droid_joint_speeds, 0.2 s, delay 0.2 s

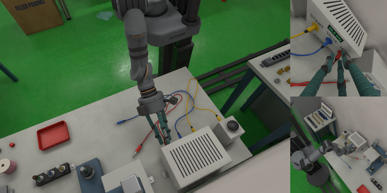R joints -14 -64 53 111 -7 -39 106, 280 598 80, -1 75 -66, -1 66 75, 29. Torso joints 820. Base. Camera 425 791 815, -18 -49 -86, -92 40 -4

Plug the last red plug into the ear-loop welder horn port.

[0.08, -0.15, -0.28, 0.26, 0.25, 0.03, -0.09, 0.78, 0.000, 0.000, 0.000, 0.00]
